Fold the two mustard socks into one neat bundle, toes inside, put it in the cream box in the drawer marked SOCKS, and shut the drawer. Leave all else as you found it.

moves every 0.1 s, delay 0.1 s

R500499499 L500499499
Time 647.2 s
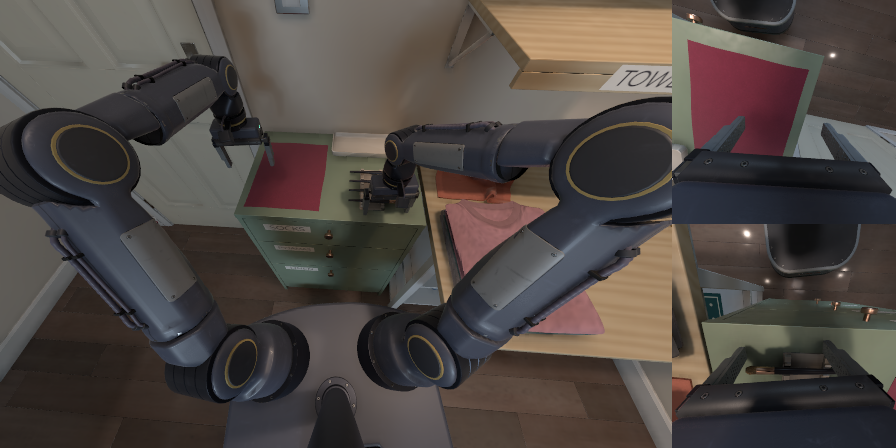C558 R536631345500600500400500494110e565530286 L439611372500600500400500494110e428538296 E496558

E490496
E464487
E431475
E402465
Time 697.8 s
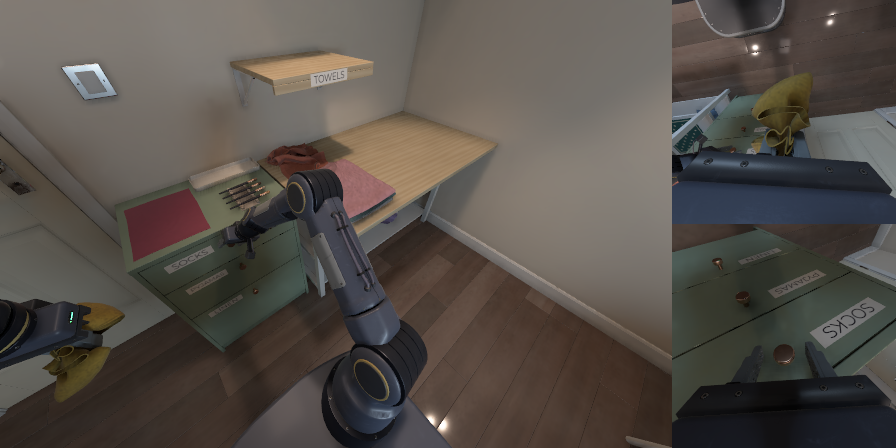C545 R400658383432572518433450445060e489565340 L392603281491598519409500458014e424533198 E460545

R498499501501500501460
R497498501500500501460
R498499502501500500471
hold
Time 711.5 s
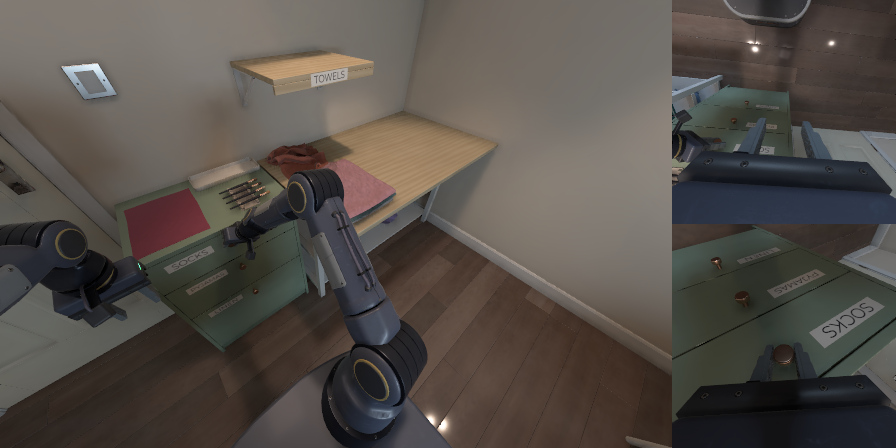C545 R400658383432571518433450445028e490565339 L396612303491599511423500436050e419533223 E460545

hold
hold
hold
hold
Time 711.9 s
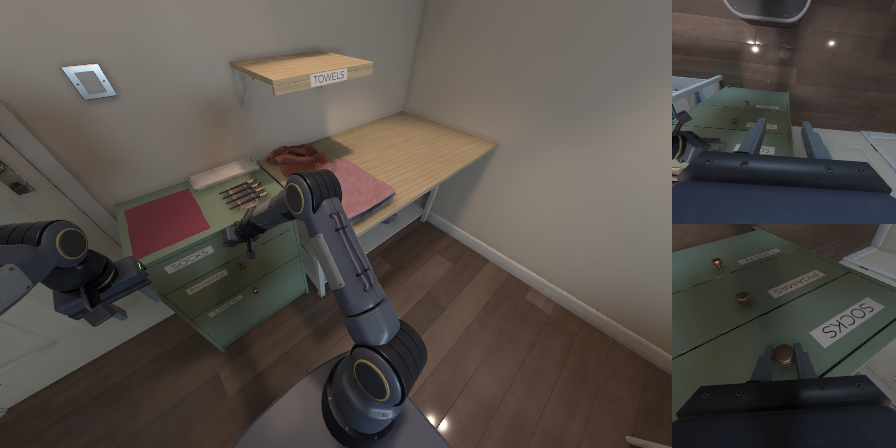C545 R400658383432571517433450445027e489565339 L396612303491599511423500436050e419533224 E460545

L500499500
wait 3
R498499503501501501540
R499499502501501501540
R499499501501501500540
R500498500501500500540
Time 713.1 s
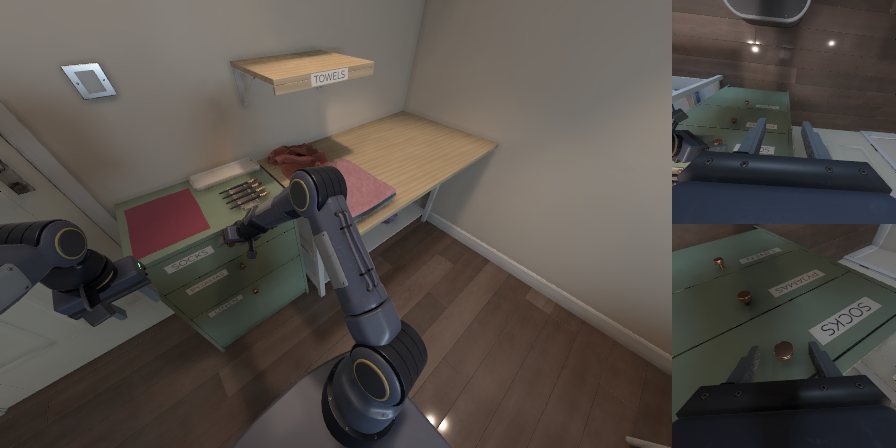C545 R402656382432571519433450445069e493562338 L396612303491599511423500436050e419533223 E460545

R530476478
R529478475
R529478473
R526480474
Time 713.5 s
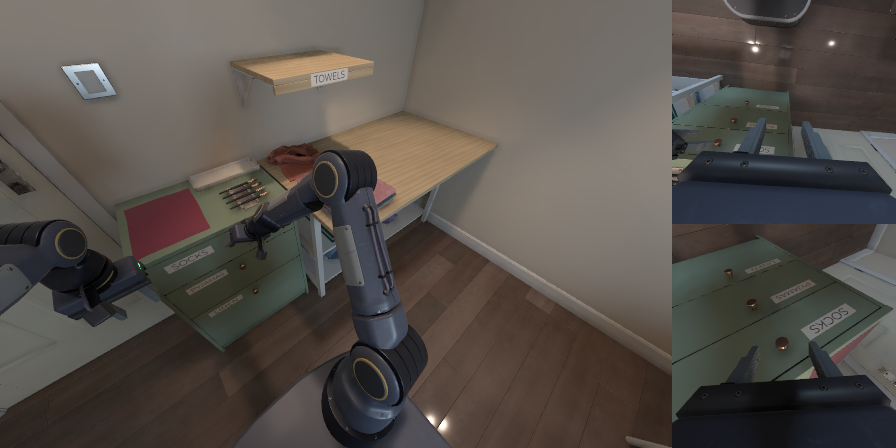C545 R416645373432571519433450445069e506551333 L396612303491599511423500436050e419533223 E460545

R521485480
R515490486
R507495492
hold
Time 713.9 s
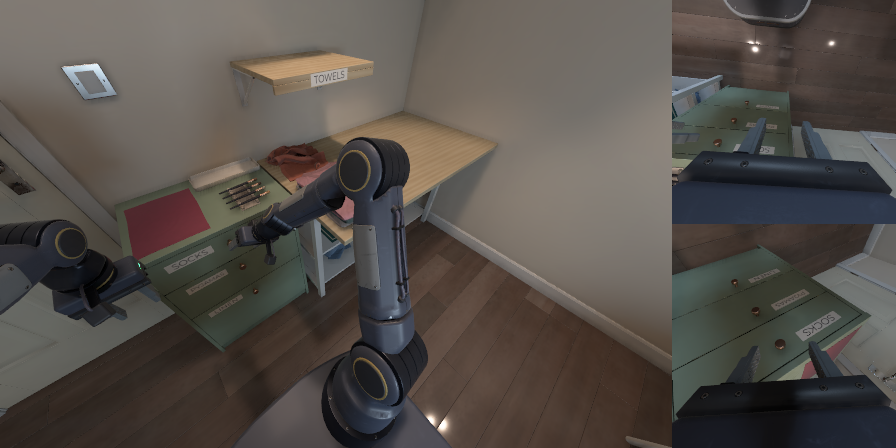C545 R424638365432571519433450445069e515543327 L396612303491599511423500436050e419533223 E460545

R500499499
hold
hold
hold
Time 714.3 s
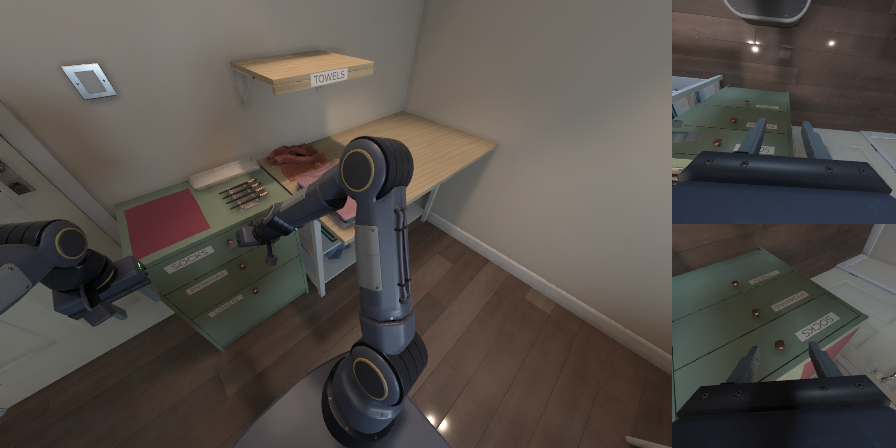C545 R425638364432571519433450445069e516543326 L396612303491599511423500436050e419533223 E460545

hold
hold
hold
hold
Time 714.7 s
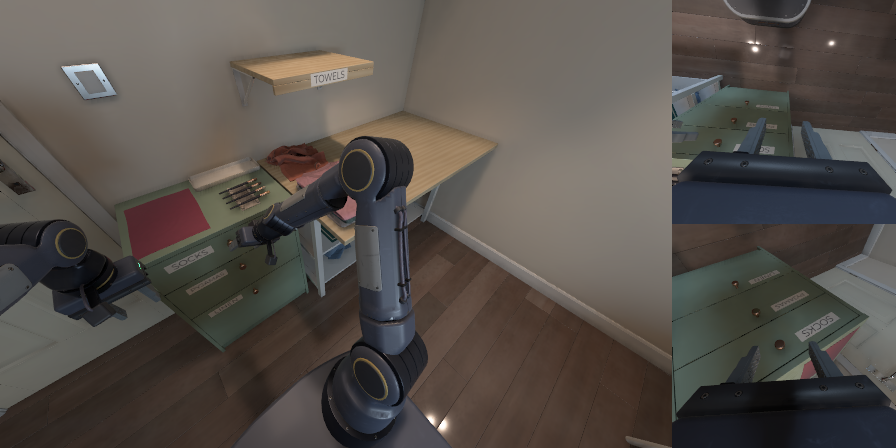C545 R425638364432571519433450445069e516543326 L396612303491599511423500436050e419533223 E460545

hold
hold
hold
hold
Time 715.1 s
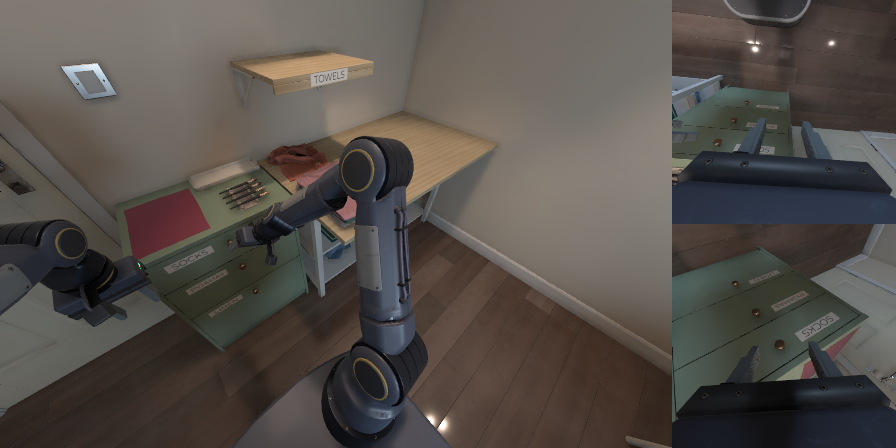C545 R425638364432571519433450445069e516543326 L396612303491599511423500436050e419533223 E460545

done
